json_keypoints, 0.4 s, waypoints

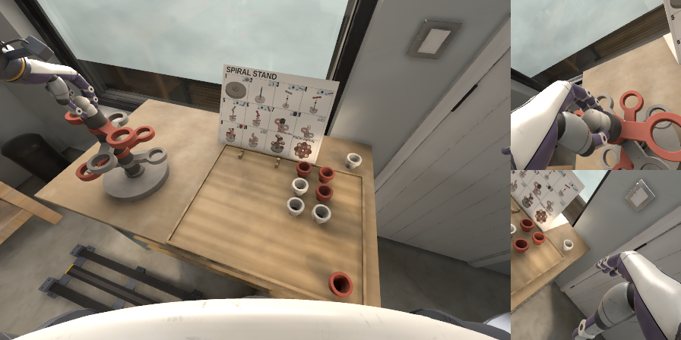R 303 -450 350, 0 0 -100, 100 0 0, 96, tips 15 -12 123, 21 106 124, 4 106 125, -13 107 122, -28 104 102. L 556 436 296, 1 -2 -100, -100 -4 -1, 26, tips 16 -27 124, 23 -68 125, 6 -69 125, -10 -40 62, -21 -39 56. Base. Head 0 52. Camera 124 0 593, 62 0 -79, 0 -100 0
{"right": {"points": [302.5, -449.7, 469.5, 244.7, -449.6, 349.5, 360.7, -449.6, 349.6], "thumb": [14.9, -12.0, 123.1], "index": [21.1, 105.6, 124.2], "middle": [3.9, 106.3, 125.3], "ring": [-12.6, 106.7, 121.6], "little": [-28.1, 104.4, 102.2]}, "left": {"points": [554.9, 439.1, 416.4, 532.9, 435.6, 296.2, 579.1, 437.4, 296.6], "thumb": [16.5, -27.3, 123.6], "index": [23.3, -68.4, 124.9], "middle": [5.7, -68.8, 124.6], "ring": [-9.8, -40.1, 62.1], "little": [-20.9, -39.1, 56.3]}, "base": [0.0, 0.0, 0.000], "head": [0.000, 0.908]}

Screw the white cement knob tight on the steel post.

{"right": {"points": [304.0, -450.0, 468.9, 246.0, -450.1, 348.9, 362.0, -450.1, 348.8]}, "left": {"points": [555.7, 439.8, 416.4, 547.3, 449.2, 296.0, 567.8, 425.1, 296.9], "thumb": [15.5, -39.8, 120.8], "index": [22.7, -61.1, 123.8], "middle": [6.2, -60.6, 122.6], "ring": [-9.8, -40.0, 58.1], "little": [-20.6, -39.2, 53.1]}, "base": [0.1, 0.1, 0.000]}
